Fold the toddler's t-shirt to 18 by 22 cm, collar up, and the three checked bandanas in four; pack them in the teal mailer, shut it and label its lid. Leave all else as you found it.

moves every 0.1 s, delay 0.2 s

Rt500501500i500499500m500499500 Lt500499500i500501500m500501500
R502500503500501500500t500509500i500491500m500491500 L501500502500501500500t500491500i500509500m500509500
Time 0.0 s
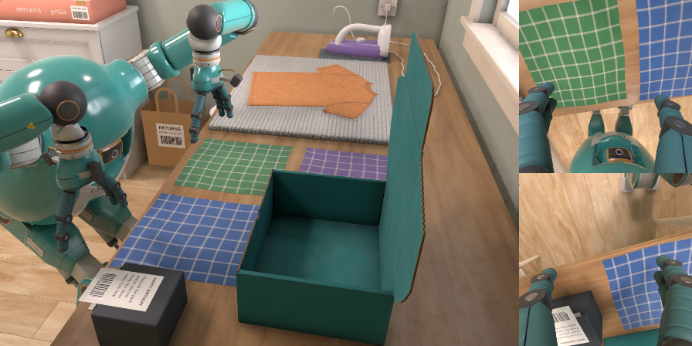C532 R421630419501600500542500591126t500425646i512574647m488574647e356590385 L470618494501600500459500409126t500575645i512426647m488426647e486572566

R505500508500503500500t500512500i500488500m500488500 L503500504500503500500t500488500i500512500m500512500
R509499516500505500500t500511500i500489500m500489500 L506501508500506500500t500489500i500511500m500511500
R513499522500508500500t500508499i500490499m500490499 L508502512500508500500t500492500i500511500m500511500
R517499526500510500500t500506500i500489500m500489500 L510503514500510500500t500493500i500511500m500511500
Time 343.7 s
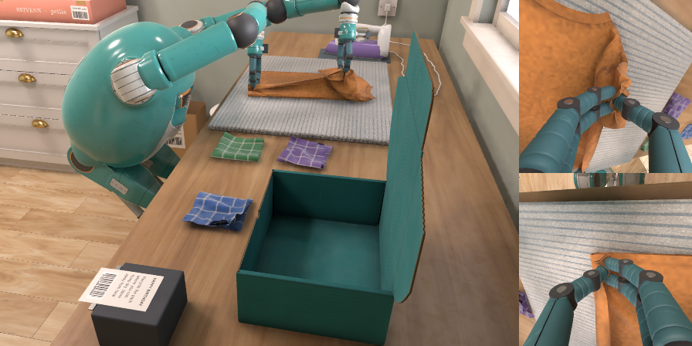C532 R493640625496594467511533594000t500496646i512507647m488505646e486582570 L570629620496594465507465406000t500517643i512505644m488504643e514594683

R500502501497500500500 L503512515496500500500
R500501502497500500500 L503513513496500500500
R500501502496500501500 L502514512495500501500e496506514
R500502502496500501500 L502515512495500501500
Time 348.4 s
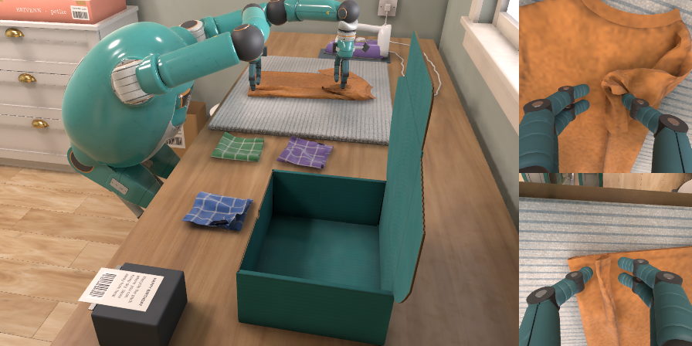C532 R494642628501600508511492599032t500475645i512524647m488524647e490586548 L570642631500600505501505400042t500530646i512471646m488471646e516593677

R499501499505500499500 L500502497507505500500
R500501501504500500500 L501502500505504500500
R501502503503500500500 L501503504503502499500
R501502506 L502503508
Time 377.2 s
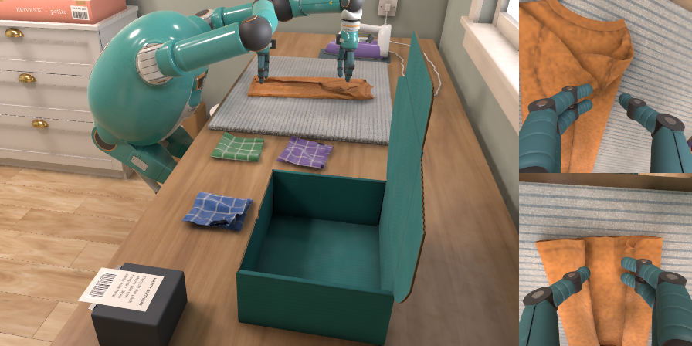C532 R502640640500600500510500600040t500471645i512528647m488528646e495585565 L571631618500600497513497401034t500526645i512475647m488475647e519588671

R502508500 L504498514501488500500
R501509500 L503498513500489500500
R501509499 L502499510500491500500
R501507499 L502499507500494500500
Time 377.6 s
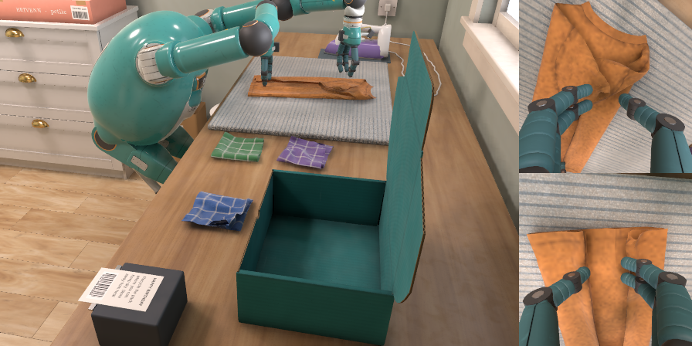C532 R504643640500600502510499600040t500471645i512528647m488528646e496587564 L573629624500600500531500405034t500526645i512475647m488475647e520587675

L501500503
R500501500t500500501
hold
hold
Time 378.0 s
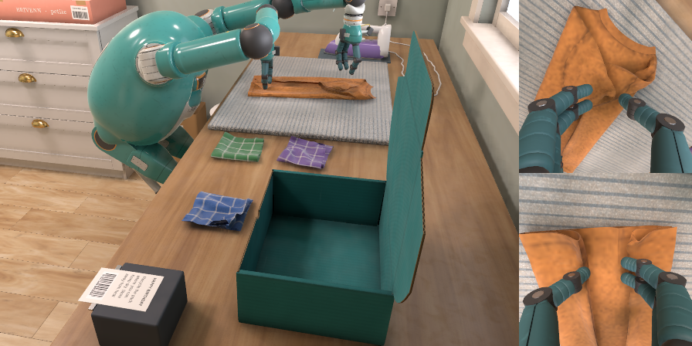C532 R504645639500600501510499600039t500471645i512528647m488528646e496588564 L574629627500600500538500408034t500526645i512475647m488475647e521587677

R498501500t500499500
R496501501
R494501501
R492500501
R491500501
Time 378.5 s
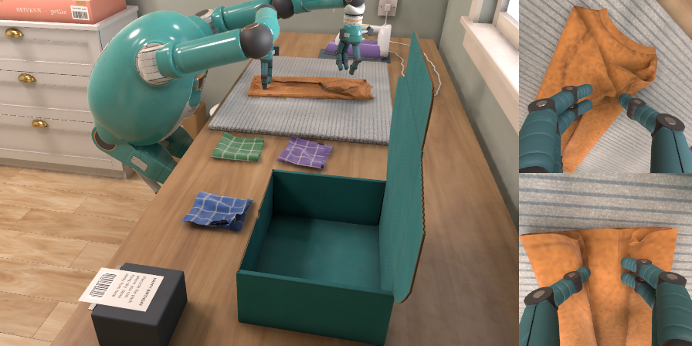C532 R503645640500600501510499600040t500471645i512528647m488528646e496588564 L574629627500600500538500408034t500526645i512475647m488475647e521587677

R490501501
R490500501
R490500501
R491500501
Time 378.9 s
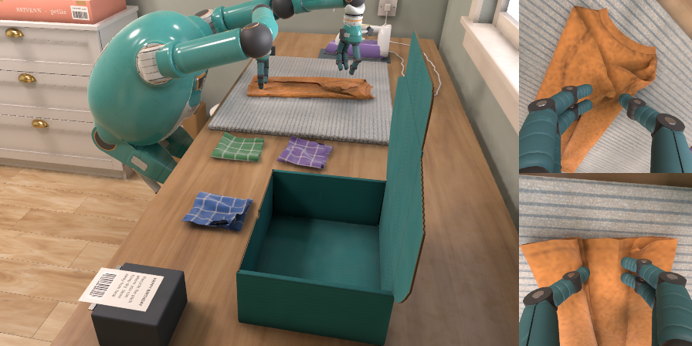C532 R499645640500600501510499600040t500471645i512528647m488528646e496588564 L574629627500600500538500408034t500526645i512475647m488475647e521587677

R491500500
R491500500
R492500501
R493500501
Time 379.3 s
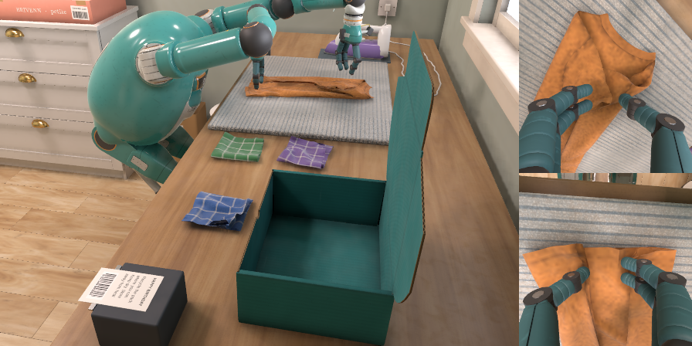C532 R496645640500600501510499600040t500471645i512528647m488528646e496587564 L574629627500600500538500408034t500526645i512475647m488475647e521587677

R495500501
hold
hold
Rt500501500
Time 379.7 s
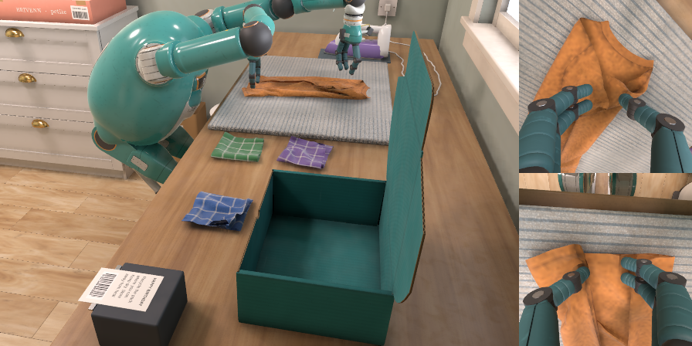C532 R493645640500600501510499600040t500471645i512528647m488528646e496587565 L574629627500600500538500408034t500526645i512475647m488475647e521587677

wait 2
R500500500499500500500
R500500499498500500500e499494505
R500499499496500500500
R500499499494500500500
R500500499492500501500
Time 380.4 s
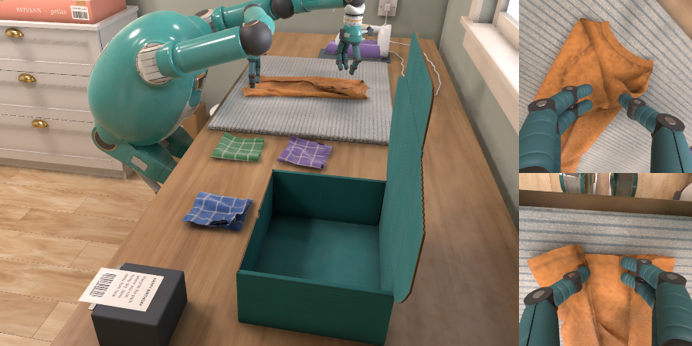C532 R493645640500600499510501600039t500471645i512528647m488528646e496585566 L574629627500600500538500408034t500526645i512475647m488475647e521587677

R500500500492500501500
R500500501493500501500
R500501501495500500500
R499501500497500500500
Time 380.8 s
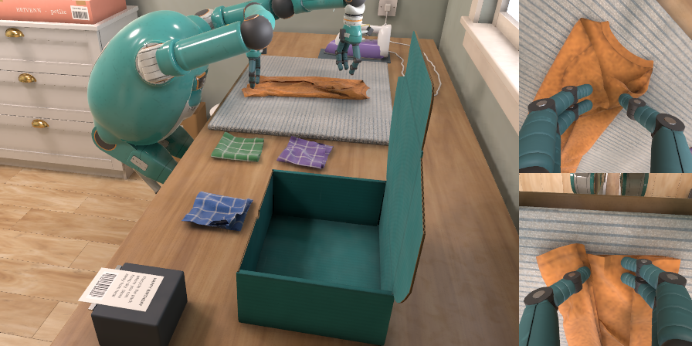C532 R493645640499599488509512599039t500471645i512528647m488528646e497583573 L574629627500600500538500408034t500526645i512475647m488475647e521587677

R498501500
R496501500
R494501500
R493501501
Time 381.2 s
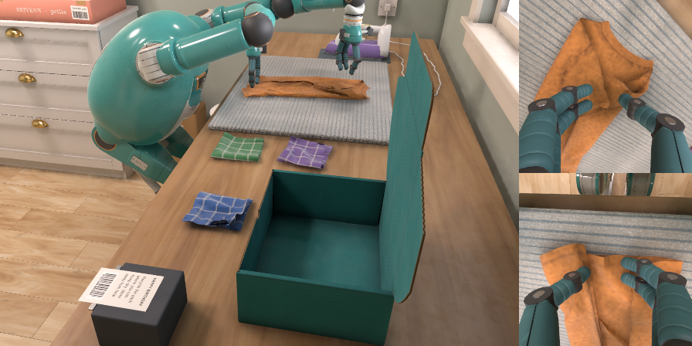C532 R493645640499599485510516598039t500471645i512528646m488528646e497583574 L574629627500600500538500408034t500526645i512475647m488475647e521587677

R493501501
R494501500m500500501
R495501500
hold
